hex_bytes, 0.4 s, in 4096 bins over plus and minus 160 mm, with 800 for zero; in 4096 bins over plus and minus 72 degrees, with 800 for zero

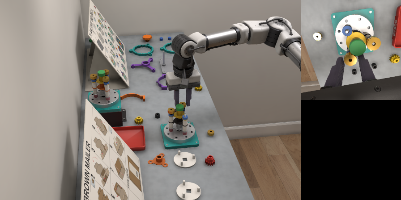R 93 813 1208, 0 100 0, -98 0 -22, 29. Base. Camera 1740, -1 55 83, 100 3 0

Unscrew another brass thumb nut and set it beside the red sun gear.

80E7D3801803801D4ABB7800800800
